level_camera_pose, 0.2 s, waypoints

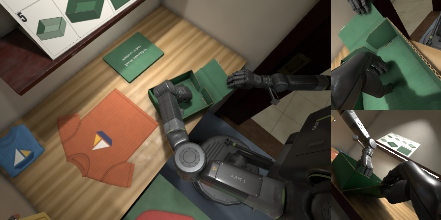R 360 760 422, -79 61 4, -60 -80 3, 1, tips 16 40 123, 21 53 125, 5 58 125, -12 64 122, -28 55 109. L 135 839 364, 0 100 1, -88 0 -48, 31, tips 14 -25 124, 21 -70 125, 4 -72 125, -13 -73 122, -27 -75 109. Base. Camera 857, 6 93 36, 100 -6 0
R590690356421561504440420503001t500500500i500500500m500500500r500500500l500500500 L534710341500600501412500452031t500500500i500500500m500500500r500500500l500500500 B500500500

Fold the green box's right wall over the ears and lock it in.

R590689356420560505440420503000t505516493i500499500m500496498r500495499 L532712339500600500412500452046t502514501i500498500r500501500
